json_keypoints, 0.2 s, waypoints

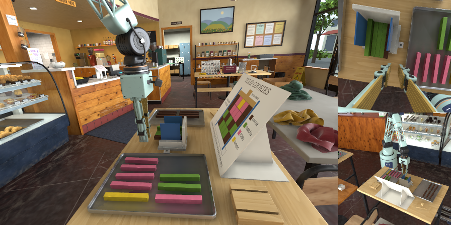R 638 227 72, 2 1 -100, -54 -84 -1, 25. Base. Camera 489 -356 367, 38 86 -33, 90 -42 -5
{"arm": {"points": [635.7, 225.9, 191.6, 649.8, 245.8, 71.9, 625.3, 207.7, 71.3]}, "base": [0.0, 0.0, 0.000]}

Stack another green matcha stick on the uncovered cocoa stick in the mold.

{"arm": {"points": [614.6, 182.4, 191.6, 626.6, 201.4, 71.6, 602.8, 162.9, 71.6]}, "base": [0.1, 0.1, 0.000]}
